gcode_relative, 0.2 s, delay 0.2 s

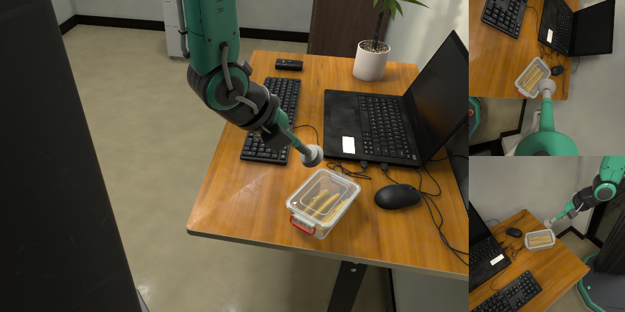R 12 -505 184, -7 -67 -74, -35 -68 65, 40. Camera -365 -88 636, 64 -42 -64, -55 -83 0

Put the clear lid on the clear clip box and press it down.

G91 G1 X0.6 Y3.6 Z1.7 A-1.7 B0.1 C0.0 S40.0
